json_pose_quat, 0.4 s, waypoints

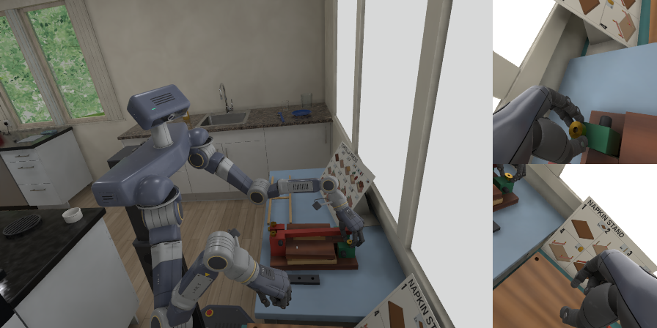R 414 -359 242, 0 0 -100, 99 17 0, 18, tips 15 24 125, 16 69 125, 7 44 74, -10 40 66, -22 39 59. L 675 23 97, 0 1 -100, -66 75 1, 19, tips 16 -32 124, 24 -65 126, 6 -68 125, -9 -40 61, -21 -40 55. Base. Camera 487 -846 887, -18 88 -43, 98 13 -13
{"right": {"position": [0.414, -0.359, 0.242], "rotation": [0.001, 0.643, 0.766, -0.001], "gripper": 0.018, "thumb": [0.015, 0.024, 0.125], "index": [0.016, 0.069, 0.125], "middle": [0.007, 0.044, 0.074], "ring": [-0.010, 0.040, 0.066], "little": [-0.022, 0.039, 0.059]}, "left": {"position": [0.675, 0.023, 0.097], "rotation": [0.000, 0.353, -0.936, -0.004], "gripper": 0.019, "thumb": [0.016, -0.032, 0.124], "index": [0.024, -0.065, 0.126], "middle": [0.006, -0.068, 0.125], "ring": [-0.009, -0.040, 0.061], "little": [-0.021, -0.040, 0.055]}, "base": [0.000, 0.000, 0.000]}

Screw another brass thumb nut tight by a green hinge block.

{"right": {"thumb": [0.015, 0.023, 0.125], "little": [-0.021, 0.039, 0.059]}, "left": {"position": [0.675, 0.023, 0.098], "rotation": [0.000, 0.274, -0.962, 0.004], "gripper": 0.022, "thumb": [0.016, -0.031, 0.124], "index": [0.025, -0.067, 0.126], "middle": [0.006, -0.067, 0.124], "little": [-0.021, -0.040, 0.056]}}
